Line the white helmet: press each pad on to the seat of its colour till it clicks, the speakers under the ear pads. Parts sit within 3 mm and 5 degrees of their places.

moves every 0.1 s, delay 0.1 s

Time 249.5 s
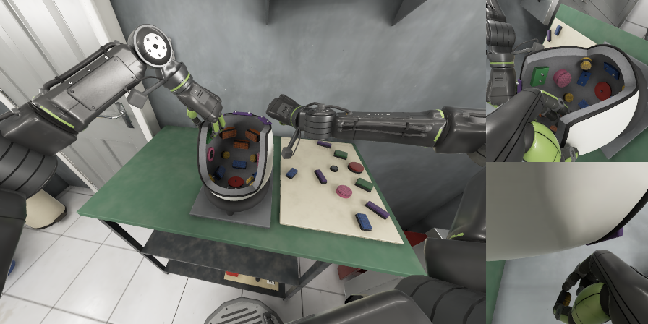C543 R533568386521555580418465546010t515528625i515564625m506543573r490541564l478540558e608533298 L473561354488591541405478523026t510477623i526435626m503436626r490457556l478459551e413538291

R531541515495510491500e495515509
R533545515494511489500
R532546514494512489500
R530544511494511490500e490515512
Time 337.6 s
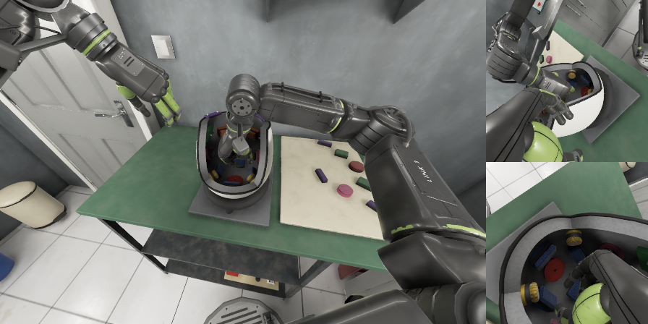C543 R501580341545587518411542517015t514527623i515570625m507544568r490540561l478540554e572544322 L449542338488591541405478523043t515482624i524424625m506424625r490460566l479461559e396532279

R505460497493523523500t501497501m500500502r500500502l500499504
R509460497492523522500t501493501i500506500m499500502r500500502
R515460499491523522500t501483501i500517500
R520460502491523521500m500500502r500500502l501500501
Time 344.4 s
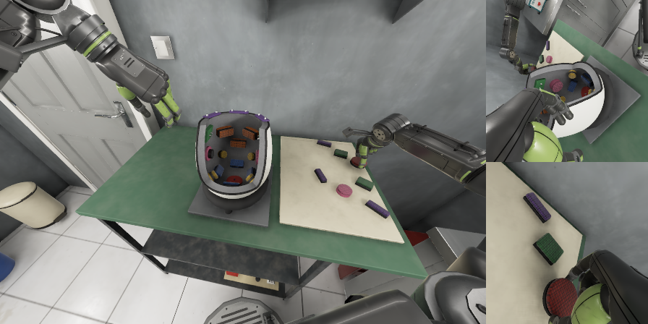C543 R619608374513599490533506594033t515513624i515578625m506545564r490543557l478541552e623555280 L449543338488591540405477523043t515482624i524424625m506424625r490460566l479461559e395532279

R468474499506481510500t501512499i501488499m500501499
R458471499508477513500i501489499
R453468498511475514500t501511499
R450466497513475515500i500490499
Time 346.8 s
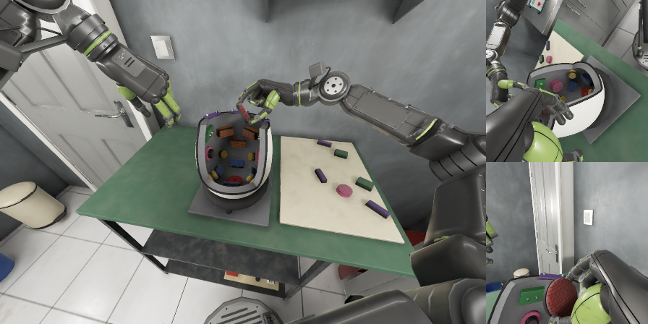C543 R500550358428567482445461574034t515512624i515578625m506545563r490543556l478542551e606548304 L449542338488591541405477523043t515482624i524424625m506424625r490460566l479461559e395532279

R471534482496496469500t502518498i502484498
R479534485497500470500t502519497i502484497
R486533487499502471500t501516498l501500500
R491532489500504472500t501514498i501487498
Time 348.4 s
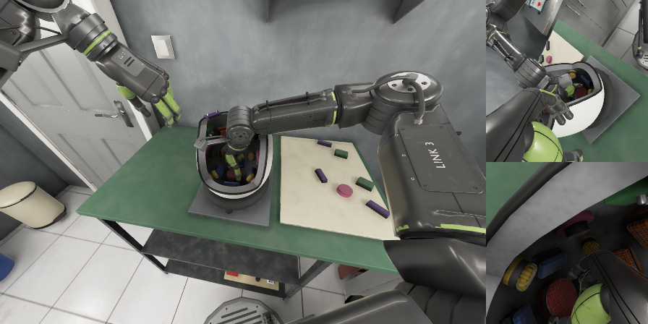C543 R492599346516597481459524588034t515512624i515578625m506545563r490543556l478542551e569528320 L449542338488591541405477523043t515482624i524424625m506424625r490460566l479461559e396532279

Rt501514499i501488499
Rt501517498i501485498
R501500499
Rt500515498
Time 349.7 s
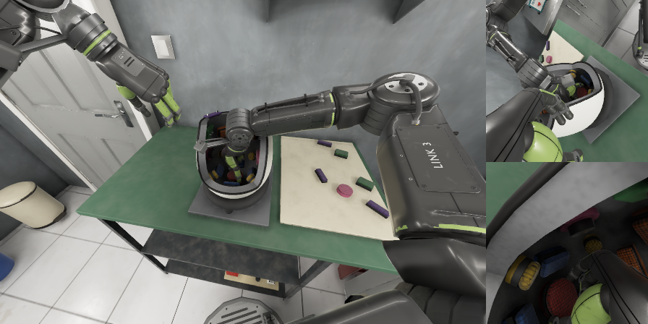C543 R493600346517597481460525588034t515512624i514578625m506545563r490543556l478542551e569528320 L449542338488591541405477523043t515482624i524424625m506424625r490460566l479461559e396532279

R500503498t501513499i502488499
R501504498t500513499i501488498
R501503498i501487498
hold
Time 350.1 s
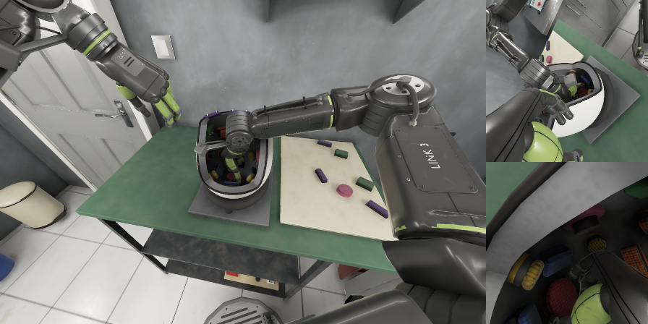C543 R492602346517597481460525588034t515512625i515578625m506545563r490543556l478542551e568529320 L449542338488591541405477523043t515482624i524424625m506424625r490460566l479461559e396532279

Rt501513499
hold
Rt501514498i501487498
Rt503529494i503473493m500500502r500499501l500499501
R501501497t505547484i506457483
R502502496t507558475i509447473
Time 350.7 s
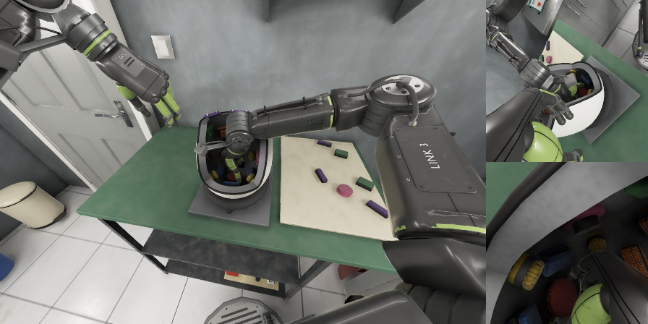C543 R492602346517597481460525588033t514512624i515577625m506545563r490543556l478542551e568529320 L449542338488591541405477523043t515482624i524424625m506424625r490460566l479461559e396532279

R502502496m500500499r500501500
R502503495i509445472r500501499l501501499
R502503496t507552477i510442472
R502505498t507549479i510440472
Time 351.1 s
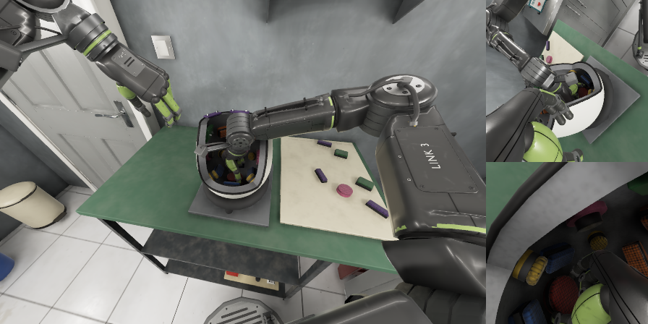C543 R493602345517597481460525588029t514519624i514582624m506545563r490543557l478541552e569529320 L449542338488591541405477523043t515482624i524424625m506424625r490460566l479461559e396532279

R501506499
R501507499t507546480i510439473
hold
Ri510440474
hold
Rt507545481i510441475
R502505498
R502504498
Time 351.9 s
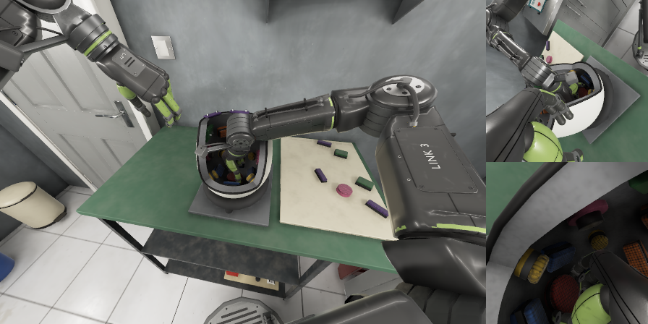C543 R493602345517597481460525588029t514520623i514583623m506545563r490543556l479542551e569530321 L449542339488591541405477523043t515482624i524424625m506424625r490460566l479461559e396532280

R502502498t507544482i510442476
R502501498
R502501498
Rt506545481i510441475
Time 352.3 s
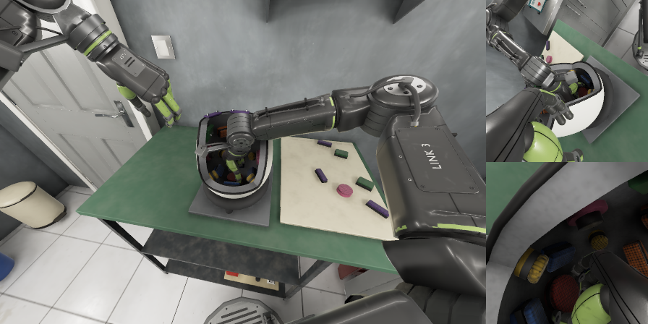C543 R493602344517597480459525588029t514520623i514583623m506545563r490543556l479542551e569529320 L449542339488591540405478523043t515482624i524424625m506424625r490460566l479461559e396532279

hold
hold
Ri510440474
R502501499502500500500
R502502501504500500500
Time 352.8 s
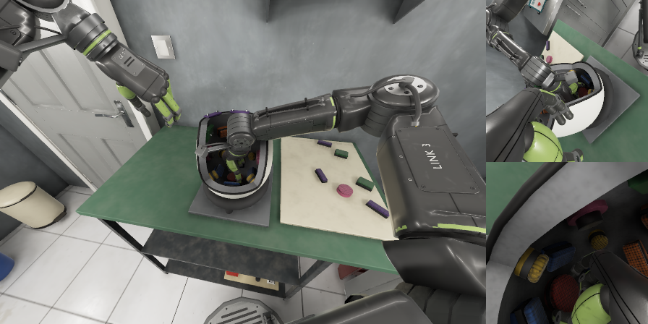C543 R493602344517597481459525588029t514520623i514584623m506545563r490543556l479542551e569529320 L449542338488591541405477523043t515482624i524424625m506424625r490460566l479461559e396532279

R502502503506500499500
R502503505507500499500
R503503507508501500500
R501499500499500500500
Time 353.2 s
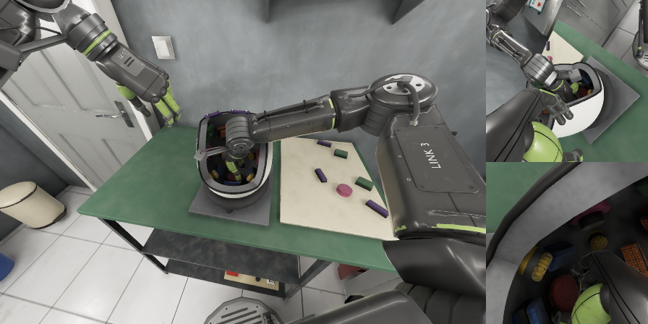C543 R493603345519597487459520589029t516520624i515582623m506545563r490543556l479542551e569529321 L449542339488591541405477523043t515482624i524424625m506424625r490460566l479461559e396532280

Rt504547480i508443476
hold
R501497500
hold
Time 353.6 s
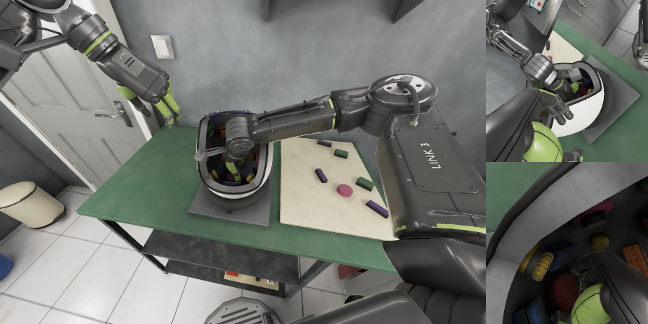C543 R493603344519597485459521589028t517520624i515583623m506545563r490543556l479542551e569529320 L449542338488591540405477523043t515482624i524424625m506424625r490460566l479461559e396532279

hold
Rt503544481i508442476
R501497501499500500500t503543483i508443478
R501497501498501500500t503542484i508444479
R501497501498501500500t502541484i507445479
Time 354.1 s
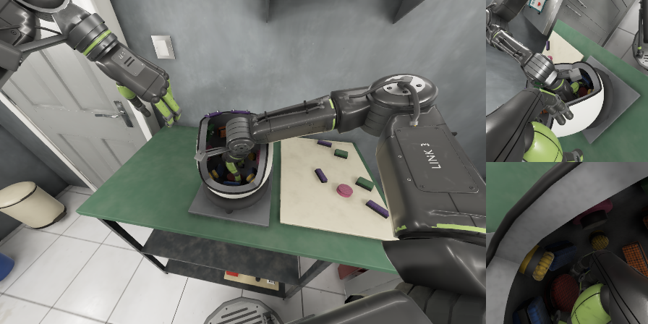C543 R493603344518597485459521589028t517520624i515583623m506545563r490543556l479542551e569529320 L449542338488591541405477523043t515482624i524424625m506424625r490460566l479461559e396532279

R501498500498501500500i508446480
Rt502540485i507447481
R501497500498500500500
R501497500497500500500t502539486i507447482
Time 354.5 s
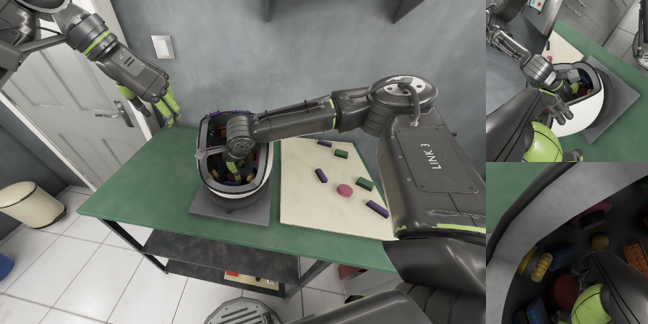C543 R493603344518597483460522589029t516520624i515583623m506545563r490543556l479542551e569529320 L449542338488591541405478523043t515482624i524424625m506424625r490460566l479461559e396532279

hold
R501498500498500500500
Ri507449482
Rt501539486i506450483
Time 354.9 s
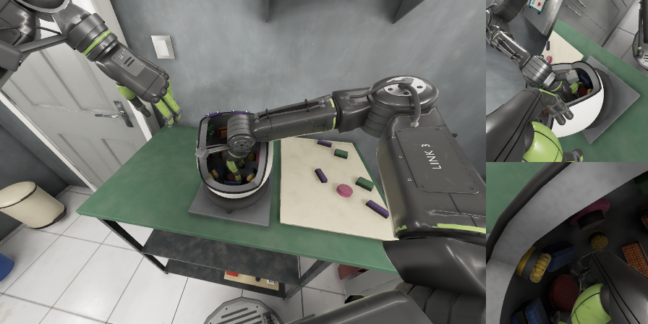C543 R493602344517597481459524588029t516519624i515581623m506545563r490543556l479542551e570530320 L449542338488591541405477523043t515482624i524424625m506424625r490460566l479461559e396532279

hold
Rt502538486i507452484
hold
Rt501538487i506453485
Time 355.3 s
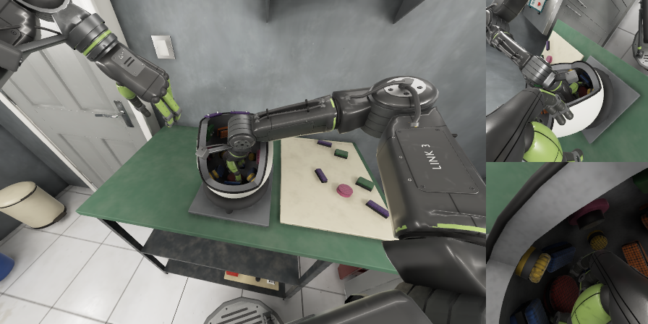C543 R493603344517597481459524588029t516518624i515581623m506545563r490543556l479542551e570530320 L449542338488591541405477523043t515482624i524424625m506424625r490460566l479461559e396532279

hold
R500498502t500522495i503473495
R499499503t500502500i500497500
R499499503t500499500i500503500
Rt500499499i500507499
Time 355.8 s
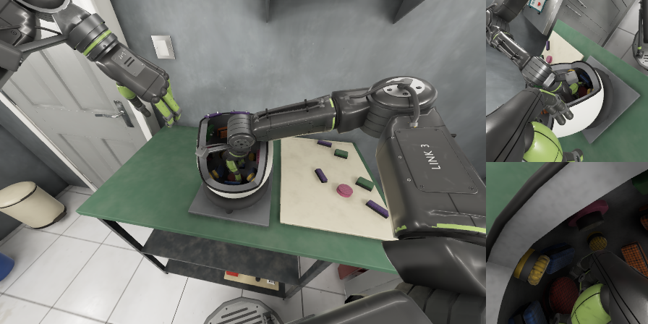C543 R493603345517597481459525588032t516514625i515578624m506545563r490543556l479542551e569530320 L449542338488591541405477523043t515482624i524424625m506424625r490460566l479461559e396532279

R500495501500500500500t500492499i500512500m500499502r500499502l500499501
R500486502501499500500t499492499i500513501m500499506r500498503l501498503
R499476502502497501500t499493500r500497505l501498506
R498469500504495504500t499499500i500499501m500500506r500499506l500498504
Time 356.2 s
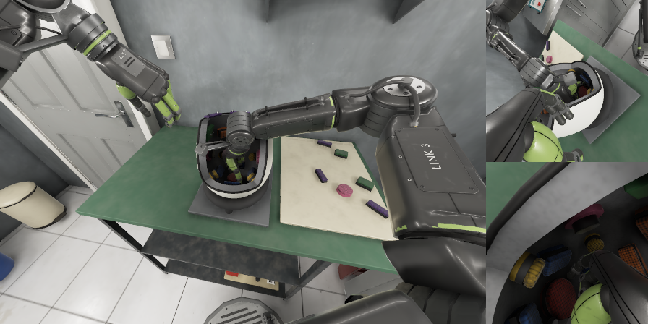C543 R493600346517597481459524588045t516507624i515590624m506544565r490542558l479541552e569529320 L449542338488591541405477523043t515482624i524424625m506424625r490460566l479461559e396532279

R499462498506493506500t499502501i500493501m500500506e514486491
R501455498508492508500r500500504l500500502e520484488
R503452498509493511500t500502500l500500503e526489487
R507453498508496513500l501500502e531494485
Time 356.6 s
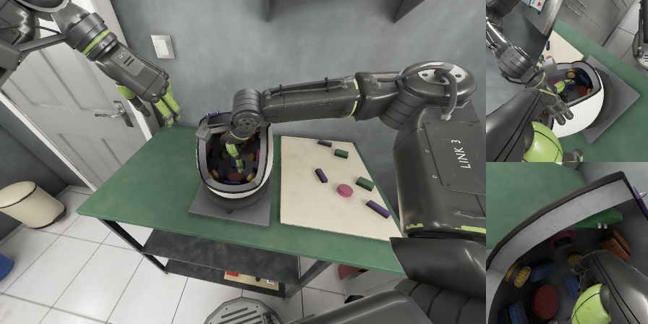C543 R492584346510599492449512585044t515506624i515587625m506543573r490541564l478539557e576523316 L449542338488591541405478523043t515482624i524424625m506424625r490460566l479461559e396532279

R512454498507498514500r500500501l500500502e534497483
R517456498506501514500
R521460497505504515500l500500501
R525466496502507514500
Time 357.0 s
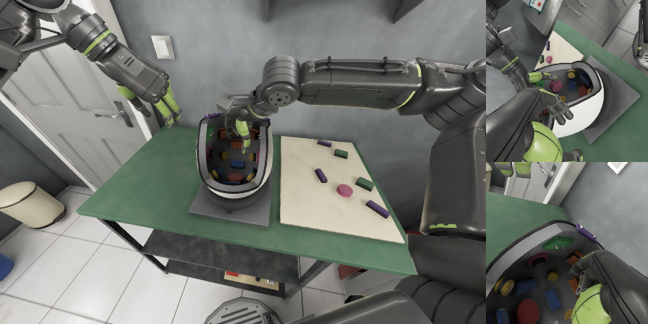C543 R496564346490599504446491584043t515507624i515586626m506543574r490540566l478539559e591522308 L449542338488591541405478523043t515482624i524424625m506424625r490460566l479461559e396532279

R530472495499511513500
R537478495496515513500
R540484496496517511500t500511500i500490500
R540492498496516508500t500512500i500489500e526512475
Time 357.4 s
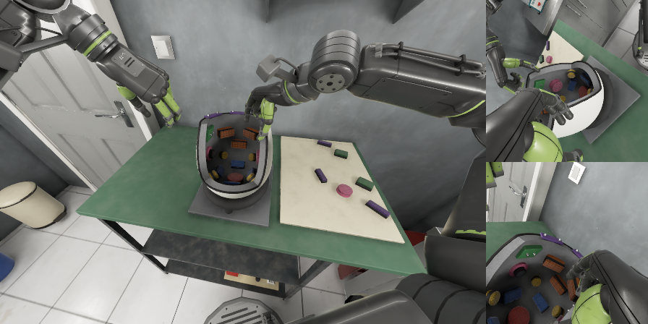C543 R509551344470595507463481591043t515507624i515586626m506543574r490540566l478539560e606526298 L449542338488591541405477523043t515482624i524424625m506424625r490460566l479461559e396532279

R539499498495515505500t500512500i500489500 L501500498500498500500t500504500i500497500m500497500
R540505498494515502500t500509500 L503502497498494500500
R543510497493516501500t500501500i500494500 L506505495496490500500
R549517495491518500500t500501500 L511509494495485501500
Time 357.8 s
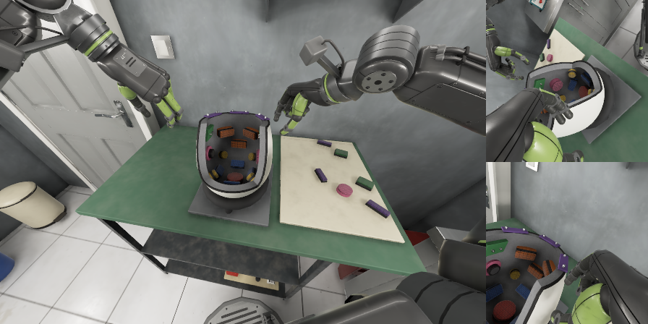C543 R527550344463592509488486598024t515520624i515574626m506543574r490540566l478539560e616532288 L450543338487591539404478519048t515485624i524422625m506422625r490460566l479461559e396532279

R553522494490520499500t500499500i500498500 L515511493494480501500
R553526493490519498500t501510499i502489498m500500499r500500499l501500499 L519513491494475500500
R552529491490518497500t500503500i500499500m500500501r499500500l501500500 L521515489494472500500
R551530490489518497500t501508499i501491498m500500499r500500499l500500499 L523516489494470499500e505493502
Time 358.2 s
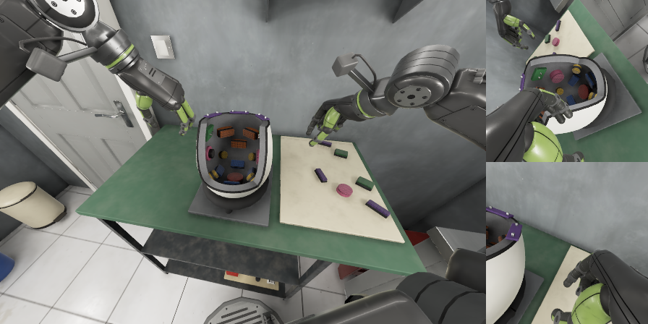C543 R550560342465593506517500599019t515522624i515569625m506543574r490540566l479539560e624543276 L456548335476594525403478492050t515486624i524421625m506421625r490460566l479461559e397531280

R549531489490518496500t499498501i499504501m500500501r500500501l500500501 L523516489496469498500e506492502
R548532488491518496500i499503500 L523517489497469498500e507493503
R547533487492517495500 L523517489498469497500
R547534486493517494500e504521474 L524516489500469497500
